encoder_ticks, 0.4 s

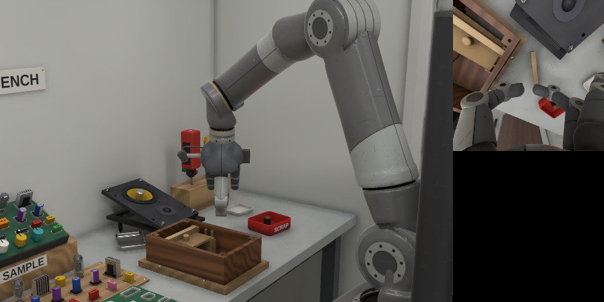R joints -3 15 -16 106 -17 65 19, 566 -106 888, 7 -7 -100, 66 -75 10, 15, tips 0 -20 157, 30 124 158, 0 18 160, -30 125 157. Torso joints 573. Base. Camera -342 869 1341, 66 -72 -23, -74 -68 1
2008,2215,1871,3249,1855,2790,2263,15,0,-20,157,30,124,158,0,18,160,-30,125,157,573,0,0,2048

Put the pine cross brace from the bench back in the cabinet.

2064,2247,1879,3277,1898,2683,2127,15,0,-19,157,30,125,157,0,18,160,-30,125,156,573,0,0,2048
